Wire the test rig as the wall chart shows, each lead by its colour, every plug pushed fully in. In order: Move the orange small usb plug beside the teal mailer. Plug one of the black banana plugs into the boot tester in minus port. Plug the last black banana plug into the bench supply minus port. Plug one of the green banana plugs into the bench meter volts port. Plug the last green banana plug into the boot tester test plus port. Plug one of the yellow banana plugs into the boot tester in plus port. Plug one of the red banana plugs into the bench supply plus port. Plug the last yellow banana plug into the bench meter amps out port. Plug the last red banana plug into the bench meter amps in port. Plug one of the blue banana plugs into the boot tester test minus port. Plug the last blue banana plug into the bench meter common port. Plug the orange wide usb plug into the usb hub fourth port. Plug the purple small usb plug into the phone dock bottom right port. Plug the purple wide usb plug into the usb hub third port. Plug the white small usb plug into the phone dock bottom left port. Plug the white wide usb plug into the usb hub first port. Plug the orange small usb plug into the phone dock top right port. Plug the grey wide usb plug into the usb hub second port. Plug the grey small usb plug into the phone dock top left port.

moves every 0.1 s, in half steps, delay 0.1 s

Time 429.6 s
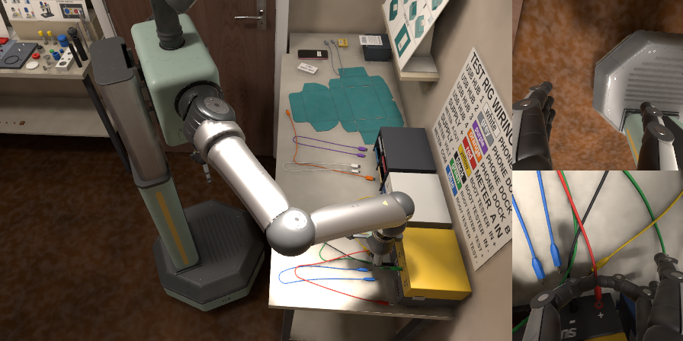C552 R580760377506599515504485599000t500490629i523587641m500506631r477586641e510668344 L425855533500600500536500407126t500576645i523426647m500426647r477426647e428724586

R510502501
R510502501
R511502503499500498500
R514500504500500496500i500499500
R518498504r500499500
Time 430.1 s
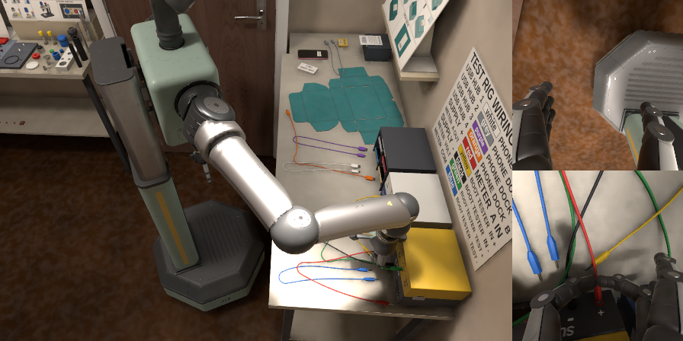C552 R583761377507599514504485599000t500490629i523586641m500506631r477586641e512669345 L425855533500600500536500407126t500576645i523426647m500426647r477426647e428724586

R519498501i500499501
R523494501t500504497i500499501m500494496
R528492501i500497501m500493496r500498501
R522494502t500505497i500498501m500492495
R519494501t500506497i500497501m500491495r500497502
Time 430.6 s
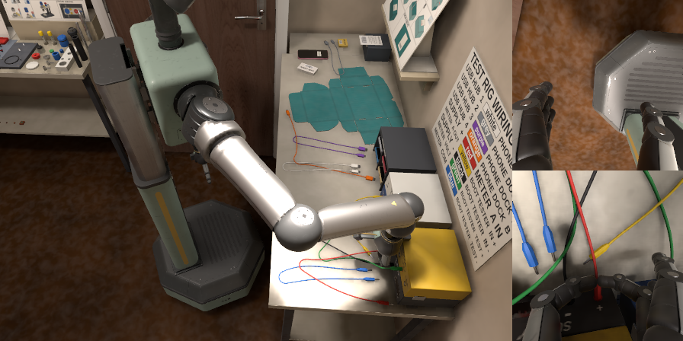C552 R585761377506599514504486599000t500490629i523583642m500507631r477584642e514670347 L425855533500600500536500407126t500576645i523426647m500426647r477426647e428724586

Rt500506496i500497502m500490494r500497502
Ri500496502r500496502
R517494502
R513494502
R508494502i500498501r500498501
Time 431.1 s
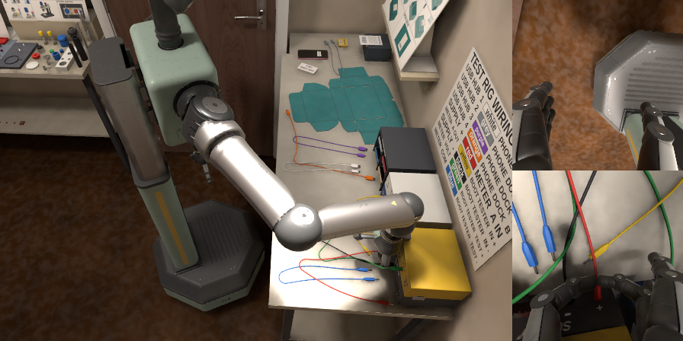C552 R585761377506599514504486599000t500490629i523580644m500507631r477579644e514670347 L425855533500600500536500407126t500576645i523426647m500426647r477426647e428724586

R504494503t500504497i500504498m500494495r500504498
R502494504t500498499i500514492m500501498r500515491
R499494503t500494500i500520488m500507500r500516490
R499494503t500494500i500518487m500508500r500514491
R495496503t500495500i500511491m500507501r500510493
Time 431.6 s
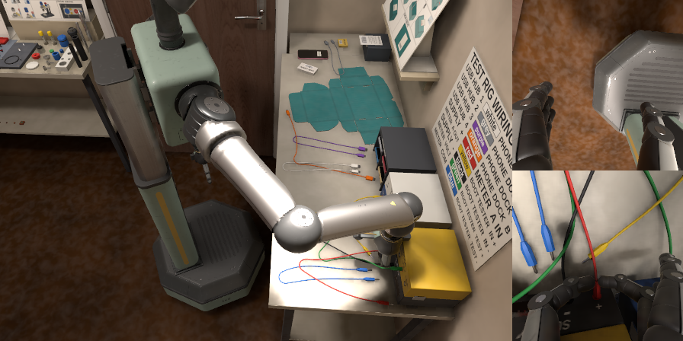C552 R585761378507599514504485599008t500486629i523597634m500511630r477594635e513670346 L425855533500600500536500407126t500576645i523426647m500426647r477426647e428724586

R494496501t500496500r500507495
R488482500t500497500r500505496
R480468502500502500500
R467460507502506499500t500500501
R459460513502510499500t500501500r500501499
